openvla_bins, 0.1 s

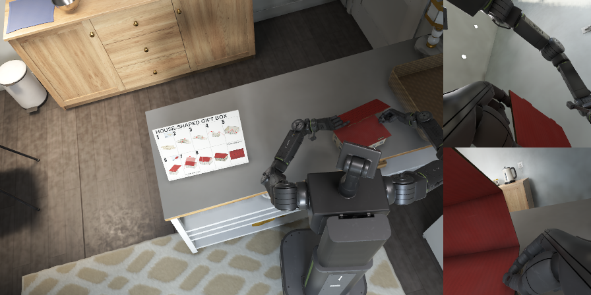R 785 -132 1929, -75 44 49, -16 -84 51, 0, tips 16 32 104, 15 43 103, 5 37 61, -8 34 54, -18 33 49. L 566 -127 1816, 90 -41 12, -25 -29 93, 41, tips 14 -3 104, 13 -77 105, 5 -37 63, -8 -34 56, -18 -33 50. Base. Camera 2518, -12 -50 -86

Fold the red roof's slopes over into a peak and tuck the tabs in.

128 128 128 128 128 128 0 128 128 128 128 128 128 128 128 128 128 128 128 128 128 128 129 129 128 131 127 128 127 128 128 128 128 128 128 128 128 128 128 128 128 128 128 128 128 128 128
